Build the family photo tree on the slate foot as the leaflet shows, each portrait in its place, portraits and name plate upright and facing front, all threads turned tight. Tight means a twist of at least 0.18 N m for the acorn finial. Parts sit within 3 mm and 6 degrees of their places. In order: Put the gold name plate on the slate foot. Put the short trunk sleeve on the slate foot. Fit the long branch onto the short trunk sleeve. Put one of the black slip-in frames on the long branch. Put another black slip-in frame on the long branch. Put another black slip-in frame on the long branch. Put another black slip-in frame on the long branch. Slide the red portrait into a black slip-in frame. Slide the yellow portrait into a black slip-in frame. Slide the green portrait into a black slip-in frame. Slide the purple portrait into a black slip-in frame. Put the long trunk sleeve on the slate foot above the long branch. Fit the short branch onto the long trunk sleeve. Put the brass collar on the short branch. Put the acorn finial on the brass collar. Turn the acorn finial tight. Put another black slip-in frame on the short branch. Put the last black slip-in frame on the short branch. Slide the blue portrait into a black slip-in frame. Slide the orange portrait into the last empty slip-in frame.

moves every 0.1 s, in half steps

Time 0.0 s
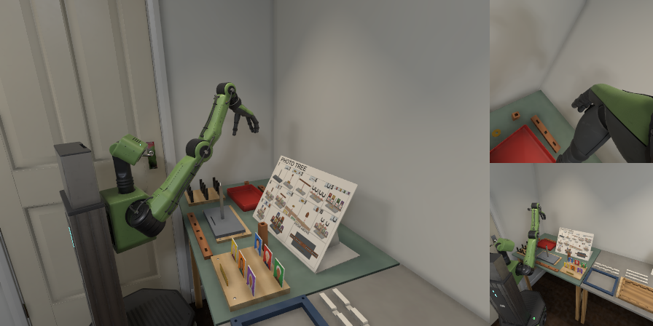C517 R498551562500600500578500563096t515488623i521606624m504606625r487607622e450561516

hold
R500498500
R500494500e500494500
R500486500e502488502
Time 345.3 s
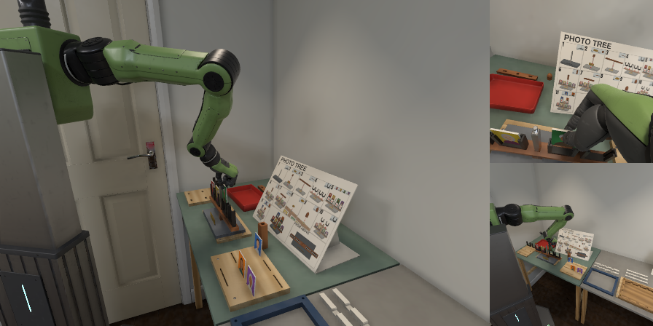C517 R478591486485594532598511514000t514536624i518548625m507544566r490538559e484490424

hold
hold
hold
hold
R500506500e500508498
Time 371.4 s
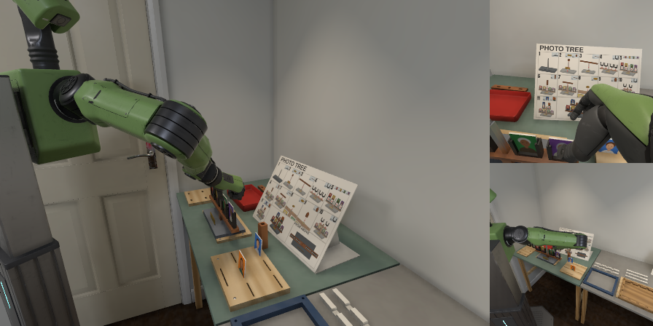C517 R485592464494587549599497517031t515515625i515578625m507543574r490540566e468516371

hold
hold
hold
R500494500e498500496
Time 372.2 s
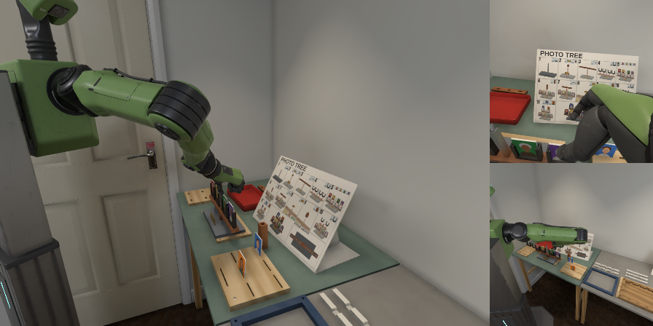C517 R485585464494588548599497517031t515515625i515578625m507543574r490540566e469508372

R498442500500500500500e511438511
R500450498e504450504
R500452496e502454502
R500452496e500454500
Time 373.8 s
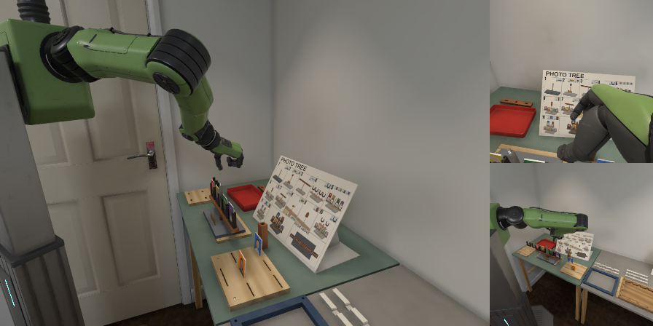C517 R485564469493587548598497520031t515515625i515578625m507543574r490540566e473488379

B535502551
R504502512 B531501545
B520501527
hold
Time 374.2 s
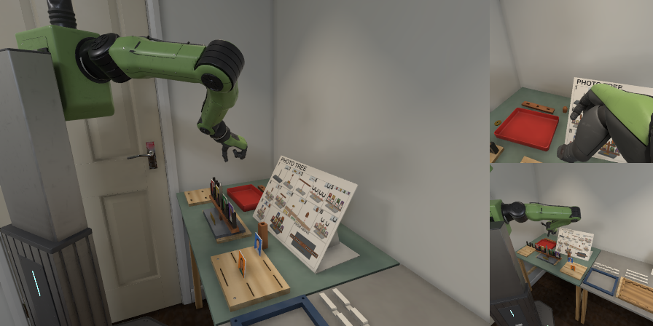C517 R487566500486588546595498532031t515515625i515578625m507543574r490540566e486488405

R492494483
hold
hold
hold
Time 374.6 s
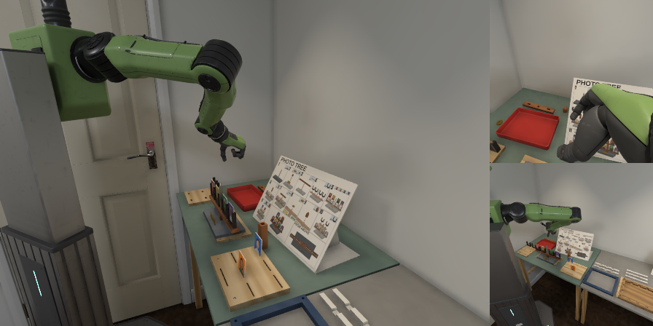C517 R486565496487587547595497532031t515515625i515578625m507543574r490540566e485488405

hold
hold
hold
hold
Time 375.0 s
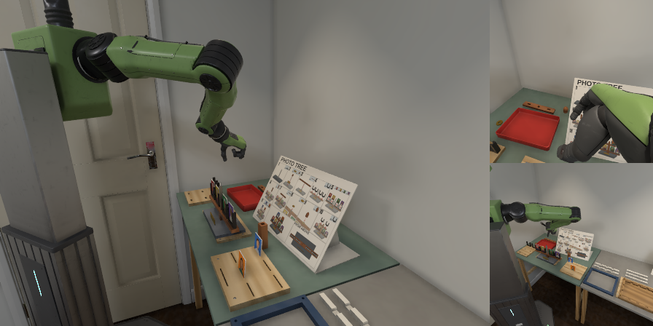C517 R486565497487588547595497532031t515515625i515578625m507543574r490540566e485488405

hold
R514516497498500500500
R531532487496498500500
R545550472494496499500
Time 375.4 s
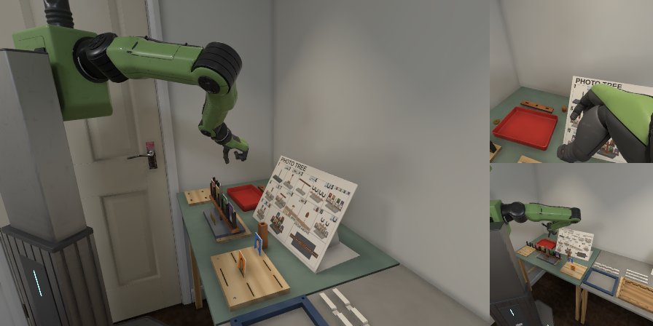C517 R489568496487588545594498533031t515515625i515578625m507543574r490540566e485489404

R554560461494496497500
R557564455494496497500
R553564449494496497500
R548564442492496499500
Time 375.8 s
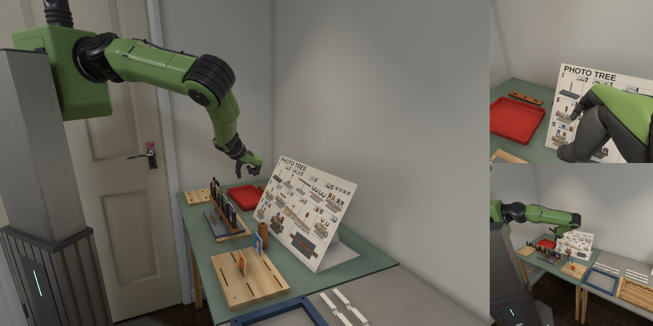C517 R501582487486590541593498536031t515515625i515578625m507543574r490540566e480497398

R544560438492496499500
R539558436494496497500
R535558431494496497500
R527556426494496499500
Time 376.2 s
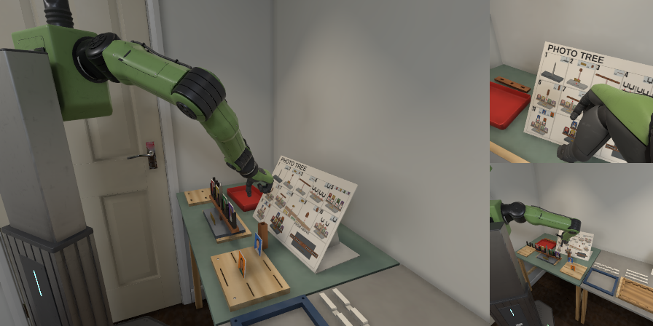C517 R509593475486592537592499539031t515515625i515578625m507543574r490540566e475503393

R522554424494496499500
R517546433494496497500
R512536443
R506526458496498500500
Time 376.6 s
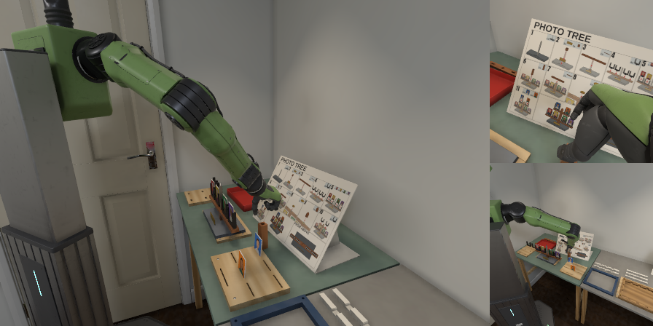C517 R514605458485593532591500542031t515515625i515578625m507543574r490540566e469508390

R501518470
R499508486
R500502496
hold
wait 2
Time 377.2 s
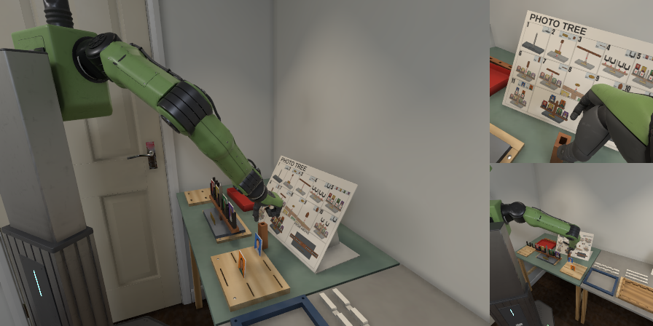C517 R514607454485594531591500542031t515515625i515578625m507543574r490540566e468509389

hold
hold
hold
R500498502
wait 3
R492500499498498500500
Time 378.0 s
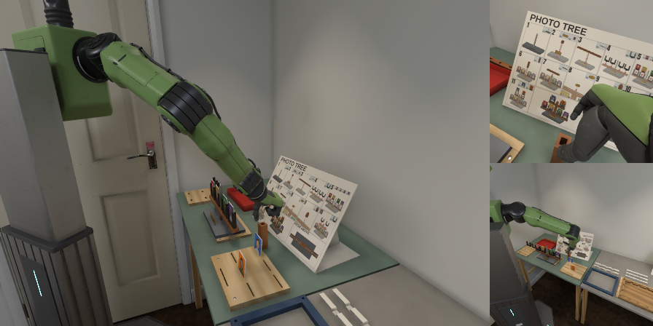C517 R514607454485594531591500542031t515515625i515578625m507543574r490540566e468509389

R486500499496496502500
R488500499
hold
hold
hold
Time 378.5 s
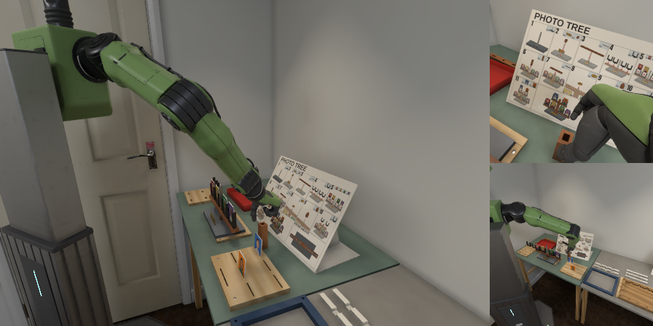C517 R512607454484594529590501544031t515515625i515578625m507543574r490540566e469508389

R500504500
R500518500e500518500
R500534502e500534500
R500544502e498546500
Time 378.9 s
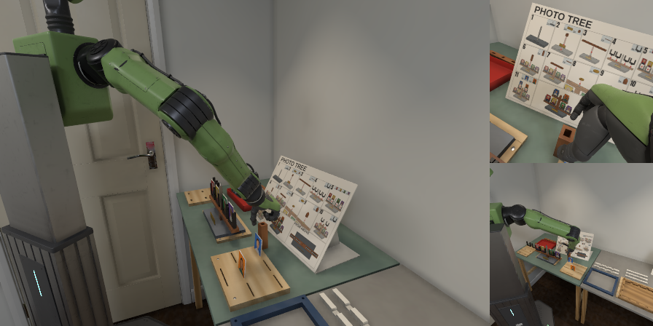C517 R512612454484594529590502544031t515515625i515578625m507543574r490540566e469512389

R502544502e500544500
R500534500e500534500
R500516500e500516500
hold
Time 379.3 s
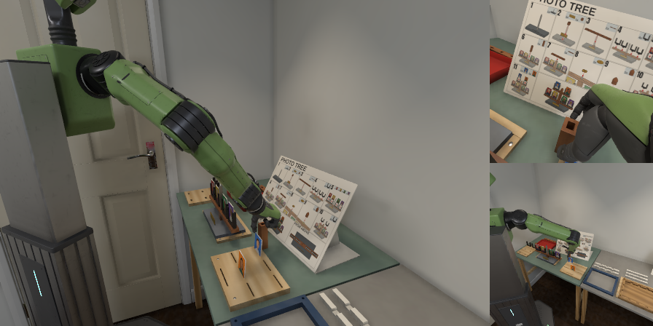C517 R512618454484594529590502544031t515515625i515578625m507543574r490540566e469519389

hold
hold
hold
Rt500504500i500496500
Rt500506500i500495500
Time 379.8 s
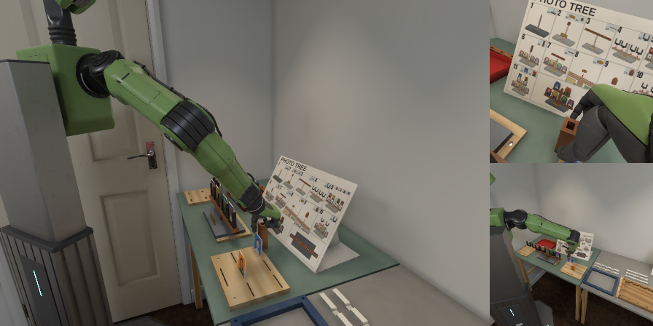C517 R512618454484594529590502544031t515515625i515578625m507543574r490540566e469519389

Ri500495500
Rt500505500i500495500
Rt500505500i500495500
Rt500505500i500494500
